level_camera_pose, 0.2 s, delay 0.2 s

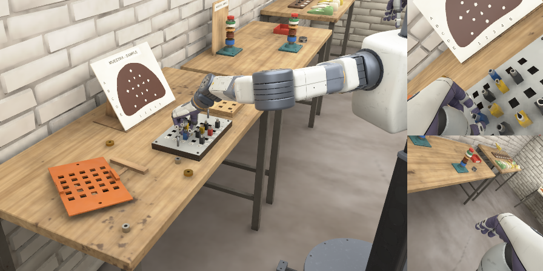R 772 398 1666, 0 100 0, 2 0 100, 96, tips 15 -12 123, 21 106 124, 4 106 125, -13 107 122, -28 104 102. L -60 675 1219, -3 100 1, 90 3 -43, 2, tips 15 -34 124, 16 -58 125, 7 -45 63, -10 -43 56, -22 -42 51. Base. Camera 726, 0 49 87, 100 0 0
R693600666500600500502500600096t500500500i500500500m500500500r500500500l500500500 L485669555497600501590503457002t500500500i500500500m500500500r500500500l500500500 B500500500

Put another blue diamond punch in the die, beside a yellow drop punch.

L485669555497600501590503457000t500498499i500503499
